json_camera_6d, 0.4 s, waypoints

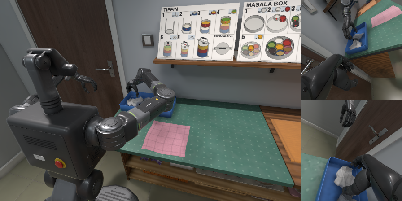R -135 -52 1186, -1 80 60, -78 -38 50, 75, tips 15 2 124, 21 89 125, 4 93 126, -12 93 122, -27 95 107. L -453 -72 1208, 16 81 56, -97 25 -7, 32, tips 15 -24 125, 21 -70 126, 4 -71 125, -12 -71 121, -27 -73 110. Base. Camera 1509, -7 -83 -55
{"right": {"position": [-0.135, -0.052, 1.186], "rotation": [-0.630, 0.459, -0.626, -0.776, -0.384, 0.499], "gripper": 0.075, "thumb": [0.015, 0.002, 0.124], "index": [0.021, 0.089, 0.125], "middle": [0.004, 0.093, 0.126], "ring": [-0.012, 0.093, 0.122], "little": [-0.027, 0.095, 0.107]}, "left": {"position": [-0.453, -0.072, 1.208], "rotation": [0.198, 0.530, -0.824, -0.966, 0.247, -0.073], "gripper": 0.032, "thumb": [0.015, -0.024, 0.125], "index": [0.021, -0.070, 0.126], "middle": [0.004, -0.071, 0.125], "ring": [-0.012, -0.071, 0.121], "little": [-0.027, -0.073, 0.110]}, "base": [0.000, 0.000, 0.000]}

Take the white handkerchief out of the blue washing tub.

{"right": {"position": [-0.145, -0.062, 1.205], "rotation": [-0.838, 0.343, -0.425, -0.546, -0.503, 0.670], "gripper": 0.039, "thumb": [0.015, 0.020, 0.124], "index": [0.021, 0.069, 0.126], "middle": [0.004, 0.073, 0.126], "ring": [-0.012, 0.074, 0.122], "little": [-0.027, 0.075, 0.109]}, "left": {"position": [-0.453, -0.072, 1.209], "rotation": [0.198, 0.530, -0.824, -0.966, 0.247, -0.073], "gripper": 0.032, "thumb": [0.015, -0.024, 0.125], "index": [0.021, -0.070, 0.126], "middle": [0.004, -0.071, 0.125], "ring": [-0.013, -0.070, 0.121], "little": [-0.027, -0.073, 0.110]}, "base": [0.000, 0.000, 0.000]}
